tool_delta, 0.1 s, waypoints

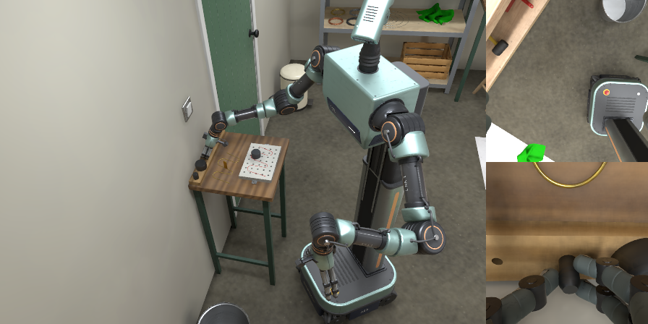R -316 1330 1435, -42 90 4, -17 -4 -98, 11, tips 0 -14 145, 12 14 147, -12 13 146. L 133 1105 614, 0 100 0, -34 0 94, 126, tips 0 75 145, 12 -74 147, -12 -74 147. Base. Camera 1376, -7 70 71, 100 9 0

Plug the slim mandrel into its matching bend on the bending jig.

R499501499500500500489t500511496i500491497m500494498 L499499500500500500500 B500501500
